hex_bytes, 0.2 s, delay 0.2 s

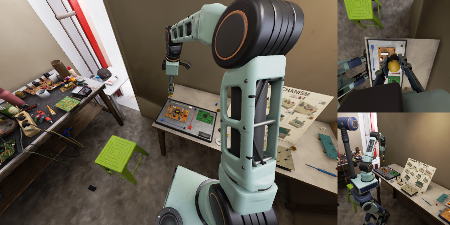R 13 459 527, -4 100 1, 9 -1 100, 31. Base. Camera 1462, 0 80 60, 100 0 0

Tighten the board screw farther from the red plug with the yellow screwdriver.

8108018017DD813D71D5A800800800
